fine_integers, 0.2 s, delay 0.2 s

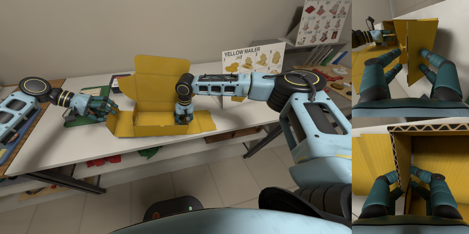R 490 -117 20, 1 0 -100, 4 100 0, 0, tips 18 -8 130, 19 5 129, -19 6 129, -19 -6 131. L 504 197 129, -3 -79 -61, 3 61 -79, 37, tips 19 27 131, 19 -26 131, -19 -26 131, -19 27 131. Base. Head -10 50. Camera 126 -12 503, 63 -12 -77, -18 -98 0
48992,-11703,1981,569,31329,-6,0,1843,-752,12974,1857,493,12913,-1857,612,12949,-1857,-615,13056,50390,19701,12880,-578,-28090,13747,3690,1877,2725,13138,1857,-2584,13128,-1857,-2570,13131,-1857,2738,13138,0,0,0,-1817,8785

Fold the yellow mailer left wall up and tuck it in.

48854,-11747,903,554,31448,-68,0,1847,1204,11821,1857,-2317,11061,-1857,-2371,10998,-1857,2589,10849,50260,13223,15234,-554,-25126,18352,3415,1827,2473,13088,1857,-2628,13119,-1857,-2594,13136,-1857,2428,13040,19,-13,-2,-1813,8785
